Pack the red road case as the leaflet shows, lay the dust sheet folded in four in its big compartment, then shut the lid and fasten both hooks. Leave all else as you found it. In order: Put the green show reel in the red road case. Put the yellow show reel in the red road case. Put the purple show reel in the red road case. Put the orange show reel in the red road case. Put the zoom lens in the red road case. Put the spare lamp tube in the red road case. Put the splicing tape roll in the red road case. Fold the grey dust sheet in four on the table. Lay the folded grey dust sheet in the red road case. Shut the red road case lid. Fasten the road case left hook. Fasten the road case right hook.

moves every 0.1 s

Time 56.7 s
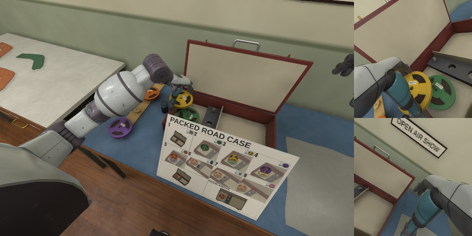C552 R617562327499600500540500592119t521486652i530630654m506630655e658570222 L511631386501600502427503432119t521513652i530371654m506373654e395617318 E523552

L533505466
L525509474
L514508486t501461505i498529505m501516501
hold
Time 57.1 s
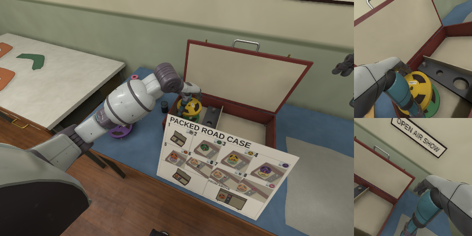C552 R617562327499600500540500592119t521486652i530630654m506630655e658570222 L519634377501600502427502432119t521514652i530372654m506373654e401622317 E523552

hold
hold
L499506499
L499512498
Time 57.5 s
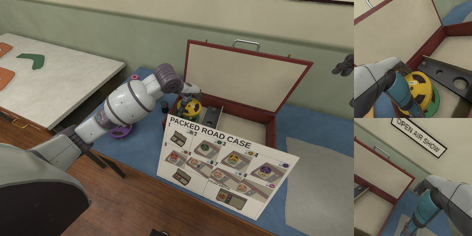C552 R617562327499600500540500592119t521486652i530630654m506630655e658570222 L519636377501600502427502432119t521514652i530372654m506374654e401622317 E523552

L499517498
L500518499
L500522500
L500524500
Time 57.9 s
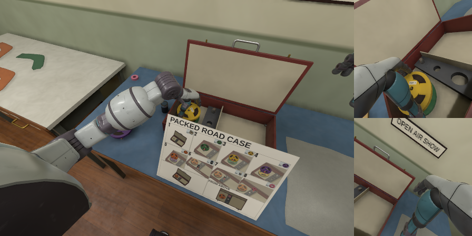C552 R617562327499600500540500592119t521486652i530630654m506630655e659570222 L519644377501600501427502432119t521514652i530372654m506374654e400625314 E523552

L500524500
L500522499
L500514500
hold
